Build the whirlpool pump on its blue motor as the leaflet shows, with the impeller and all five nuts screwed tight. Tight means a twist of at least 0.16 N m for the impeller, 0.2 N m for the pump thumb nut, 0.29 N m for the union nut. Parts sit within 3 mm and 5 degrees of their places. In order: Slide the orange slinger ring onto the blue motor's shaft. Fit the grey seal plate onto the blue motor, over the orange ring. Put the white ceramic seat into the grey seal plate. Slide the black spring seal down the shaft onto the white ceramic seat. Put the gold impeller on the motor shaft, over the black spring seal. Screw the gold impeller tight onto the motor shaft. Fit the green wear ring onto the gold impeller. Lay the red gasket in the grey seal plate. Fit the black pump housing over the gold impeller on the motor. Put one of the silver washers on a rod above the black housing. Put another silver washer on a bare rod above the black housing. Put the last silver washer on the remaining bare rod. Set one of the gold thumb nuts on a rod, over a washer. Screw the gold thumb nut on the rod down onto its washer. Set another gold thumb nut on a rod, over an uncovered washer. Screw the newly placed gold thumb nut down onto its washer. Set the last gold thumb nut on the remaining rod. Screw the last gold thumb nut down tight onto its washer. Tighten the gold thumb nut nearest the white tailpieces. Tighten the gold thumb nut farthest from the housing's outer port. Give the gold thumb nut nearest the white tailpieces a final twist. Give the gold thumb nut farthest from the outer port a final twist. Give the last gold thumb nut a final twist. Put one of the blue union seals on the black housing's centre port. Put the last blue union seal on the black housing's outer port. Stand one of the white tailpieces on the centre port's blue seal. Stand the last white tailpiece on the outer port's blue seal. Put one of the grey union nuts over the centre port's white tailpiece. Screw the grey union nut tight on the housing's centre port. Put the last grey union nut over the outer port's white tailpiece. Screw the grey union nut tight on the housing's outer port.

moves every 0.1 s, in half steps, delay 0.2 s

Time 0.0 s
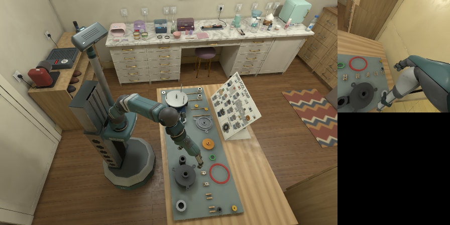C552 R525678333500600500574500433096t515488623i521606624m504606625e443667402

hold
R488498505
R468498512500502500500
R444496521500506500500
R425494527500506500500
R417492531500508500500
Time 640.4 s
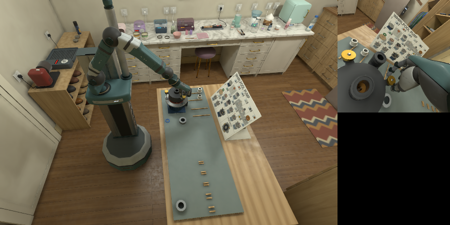C552 R528712459500600500599500488000t500536624i530559625m506544570e427608467

Ri495491497
hold
Rt511508499
Ri495491496
hold
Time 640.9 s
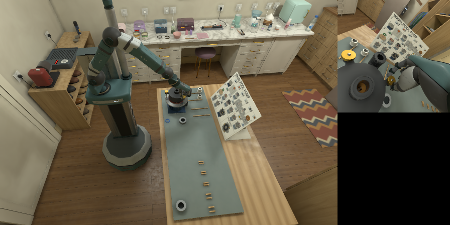C552 R528712459500600500599500488001t502536624i528559625m506544570e427608467

Rt512509498
hold
hold
Rt500498500i501503500
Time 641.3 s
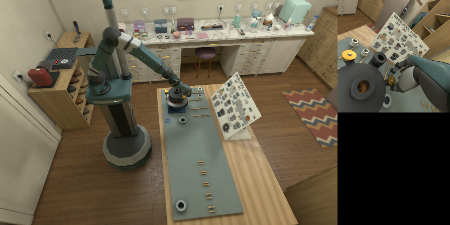C552 R528712459500600500599500489002t502535624i526560625m506544570e427608467

Rt498496500i503505500
hold
Rt498499500i503501500
Rt497501500i503499500
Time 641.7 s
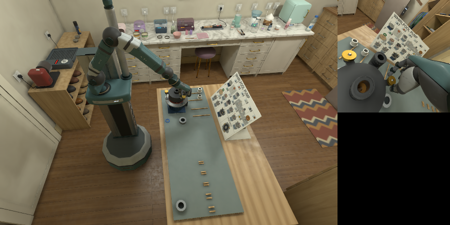C552 R528712459500600500599500489006t501532624i528563625m506544570e427608467

Rt497502500i503497500
Rt499503500i502497500
Rt504506500i498494499
Rt509511499i494489497
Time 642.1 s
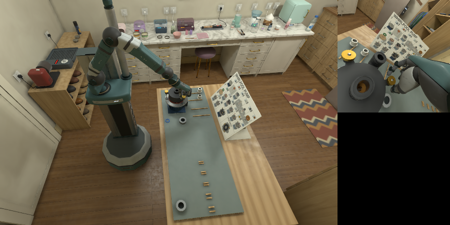C552 R528712459500600500599500488006t498532624i531563625m506544570e427608467

Rt512513499i492487496
Rt512508500i494491497
hold
Ri495491497
hold
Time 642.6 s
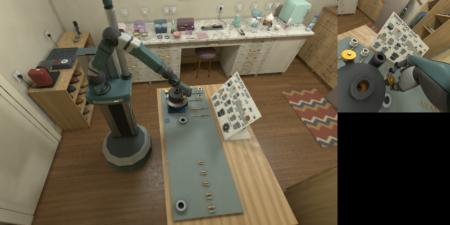C552 R528712459500600500599500488000t502536624i529559625m506544570e427608467

hold
Rt511508499i496491497
hold
hold
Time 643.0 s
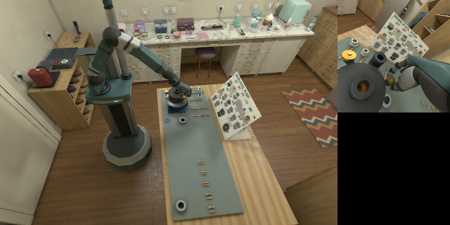C552 R528712459500600500599500489001t502536624i527559625m506544570e427608467

hold
Rt508511498i497490496
Rt502504499i500496498
Rt497498500i503502500
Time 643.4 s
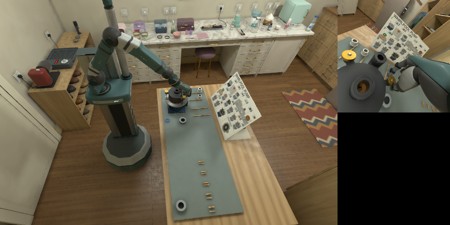C552 R528712459500600500599500489002t502535624i527560625m506544570e427608467

Rt498496500i503504500
Rt502494500i499507500
Rt508492500i493508500
Rt513493500i488507500
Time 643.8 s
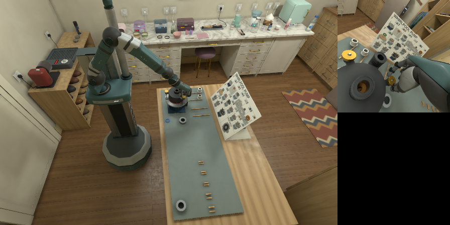C552 R528712459500600500599500488004t500534624i530561625m506544570e427608467

Rt501500500i499500500
Rt500500501i499499500m500500501
Rt505497500i495500501m500499504
hold
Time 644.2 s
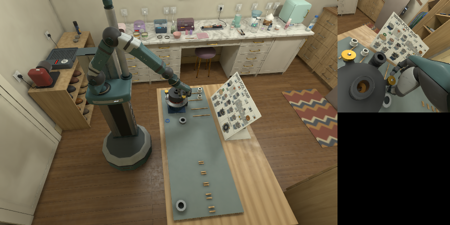C552 R528712459500600500599500488015t509527624i521569625m506544570e427608467

Rt507496500i495502501
R499498501i497501500
Rt501499500
R500498500499500499500
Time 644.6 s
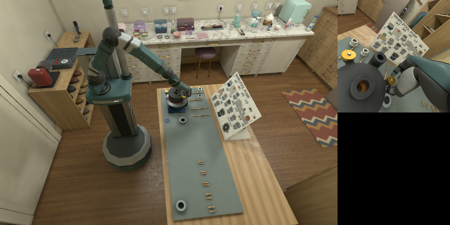C552 R528712459500600500599500488017t514525624i517569626m506543574e427608467

hold
R500500500500500500500
R499500501
hold
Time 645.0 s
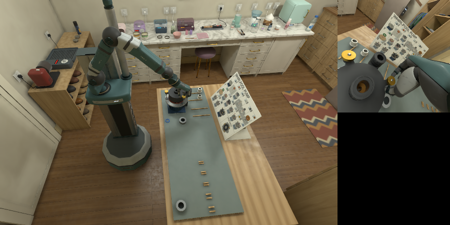C552 R528712459500600500599500489018t515524624i515570626m506543574e427608467

hold
Rt500505500i500493500
hold
Rt500505500i500493500
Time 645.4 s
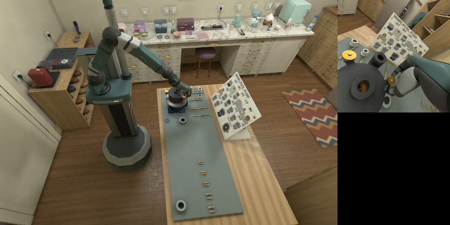C552 R528712459500600500599500489018t515524624i515570626m506543574e427608467

Rt500505500i500499499
Rt500501500i501495499
Rt500505498i501490497m500500499
Rt501510497i502484496m500500497
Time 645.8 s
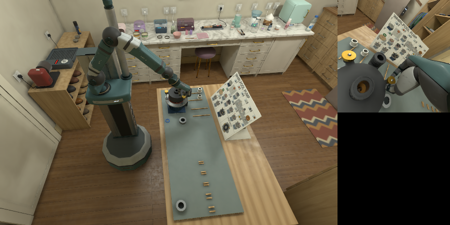C552 R528712459500600500599500489012t515528625i515566626m506543574e427608467

Rt501512496i502483495
Rm500500497
Rm500500497
Rm500500497
Rm500500497
hold
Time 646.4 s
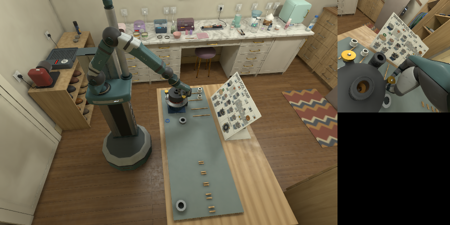C552 R528712459500600500599500489010t516529624i515564626m507543570e427608467

Rm500500497
hold
Rm500500497
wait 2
Rm500501498
hold
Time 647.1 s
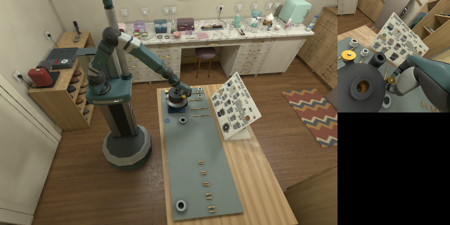C552 R528712459500600500599500489010t516529624i515565626m507543565e427608467

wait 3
Rt501510497i502490497m500500501
Rt500498500i500502500m500500502
Rt499495500i500505500m500500503
Rt495496500i505503500
Rt489500500i511499500m500500502
Rt485505500i514495500m500500502
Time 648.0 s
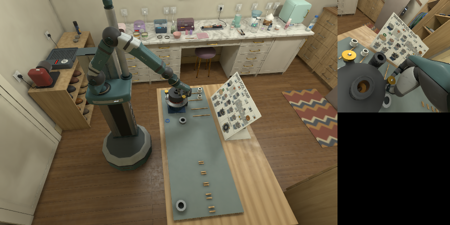C552 R528712459500600500599500489015t515527624i515568626m507544565e427608467

Rt487507500i511493500
Rt496509500i504492499m500500502
Rt505512499i497489498
Rt511514498i493486496
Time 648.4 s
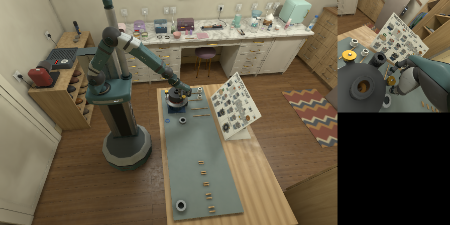C552 R528712459500600500599500489010t501529624i529564626m507544567e427608467

Rt512509499i494490497
Rm500500501
Rt512508498i495490496
Rt512509498i494490496
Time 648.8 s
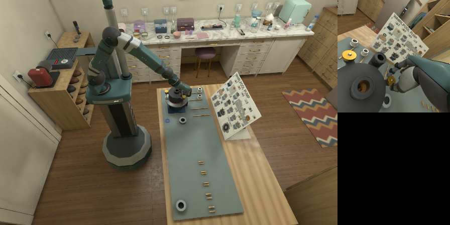C552 R528712459500600500599500489002t502535624i528559626m507544569e427608467

Rt513509497i493490496
Rt514510497
Rt515511496i494489495
Rt516512496
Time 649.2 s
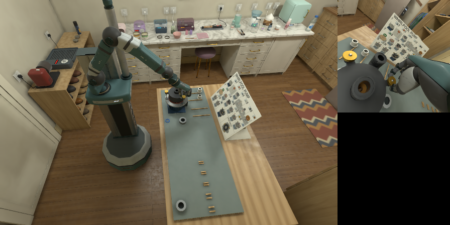C552 R528712460500600500599500489005t503533623i523561626m507544569e427608467

Ri497487496
Rt508499500i497501500
Rt506496500i497504500
Rt505495500i498505500
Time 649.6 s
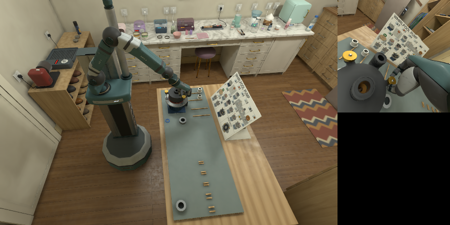C552 R528712460500600500599500489009t510530624i517564626m507544569e427608467

Rt499497500i502503500
Rt492499500i508500500
Rt486504500i513496500
Rt486507500i513493500
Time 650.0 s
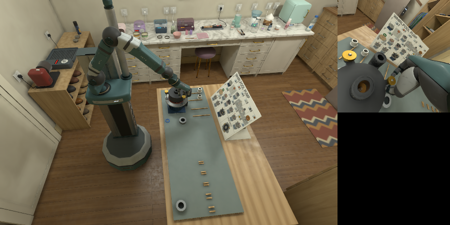C552 R528712459500600500599500489016t514525624i517569626m507544569e427608467

Rt492508500i508492499
Rt502510499i500490498
Rt509513499i494487497
Rt511514498i493487496
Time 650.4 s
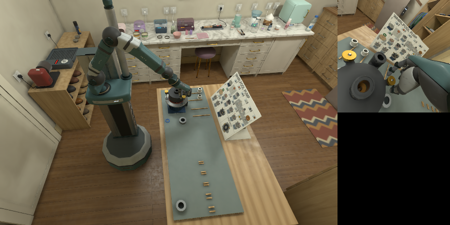C552 R528712459500600500599500489006t500532624i531561626m507544569e427608467

Rt511509499i494490497
Rt511508499
Rt512508498
Rt512509498i495490496m500500501
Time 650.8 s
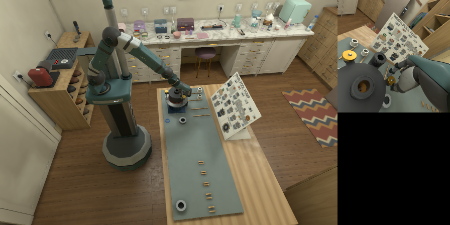C552 R528712459500600500599500489001t502535624i528558626m507544569e427608467

R500500497t511510497i494490496
Rt511511497
Rt511512496i495490495
Ri495490496
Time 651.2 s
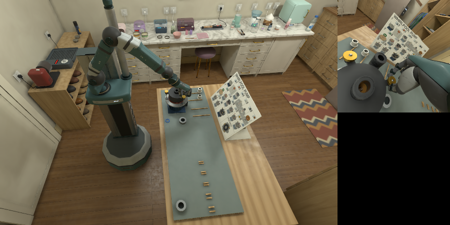C552 R528712460500600500599500489006t507532624i525560626m507544570e427608467

hold
Rt506510497i497492497
Rt502501499i499500499
Rt501495500i501506500
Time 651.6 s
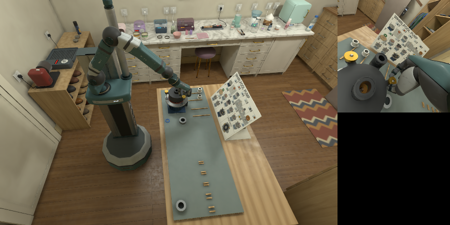C552 R528712460500600500599500489008t509531624i520562626m507544570e427608467

Ri500506500
Rt503496500i498504500
Rt505498500i496502500
Rt506499500i495501500
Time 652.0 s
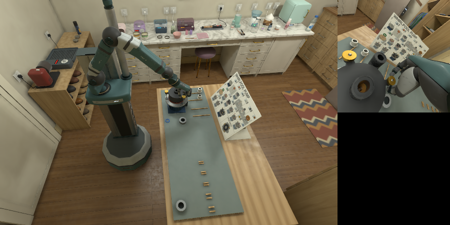C552 R528712459500600500599500489015t509526624i521567626m507544570e427608467

Rt499500500i501500500
Rt500500501i499500500m500500502
Rt501499501i498500500m499499504
hold
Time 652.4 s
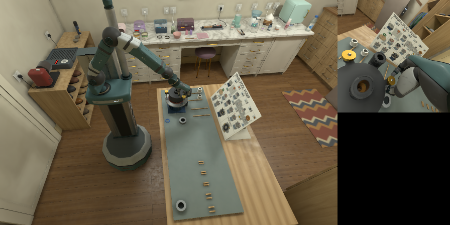C552 R528712459500600500599500489017t513525624i518569626m507544570e427608467

Rt502499500i499501500
R500502500m500500501
hold
hold
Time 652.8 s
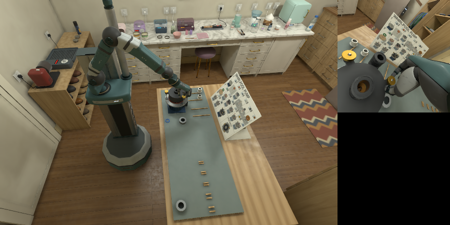C552 R528712459500600500599500489017t515524625i515570626m506543574e427608467

hold
Rt500505500i500494500
hold
Rt500505500i500494500
Rt500505500i500499500
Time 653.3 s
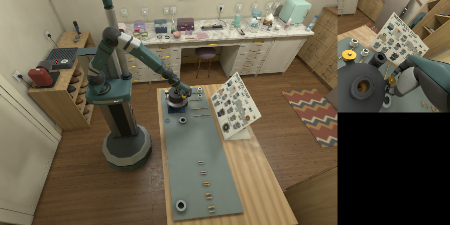C552 R528712459500600500599500489017t515525624i515569626m506543574e427608467

Rt500501500i500497499
Rt500505499i500492498m500500499
Rt501509497i502486496m500500497
Rt501513496i502484495
Ri502485496m500500497
Rm500500497
Rm500500497
Rm500500497
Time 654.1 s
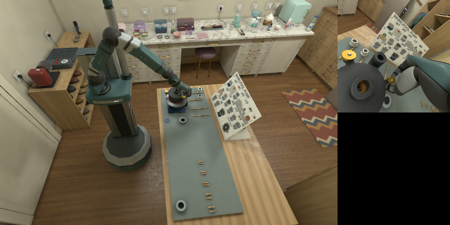C552 R528712459500600500599500489010t515530624i515564626m506544571e427608467

hold
Rm500500497
hold
Rm500500497
hold
Rm500501498
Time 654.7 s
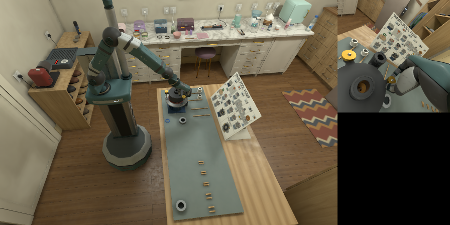C552 R528712459500600500599500489010t515530624i515564626m506544566e427608467

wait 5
Ri502489497m500500501
Rt500499500i500501500m500500502
Rt499495500i500505500m500500503
Rt495496500i504504500
Rt490499500i510500500m500500502
Rt486504500i514495500m500500502
